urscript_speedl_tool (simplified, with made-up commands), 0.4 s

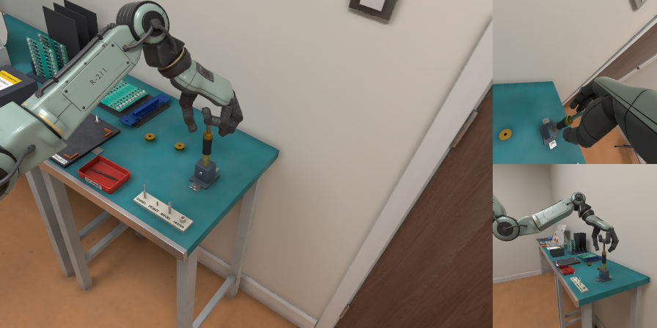R -17 534 672, 0 100 0, 99 0 12, 45, tips 20 24 149, 31 88 150, 8 89 150, -13 49 79. Camera 702, 9 69 72, 99 -13 0

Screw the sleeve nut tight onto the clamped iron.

speedl(in_tool([0.000, 0.002, -0.108, 0.00, 0.00, -0.60]), a=5)
rq_move(82)
set_thumb([-0.001, -0.032, 0.000])
set_index([0.000, 0.032, 0.000])
set_middle([0.000, 0.031, 0.000])
set_ring([0.000, 0.000, 0.000])
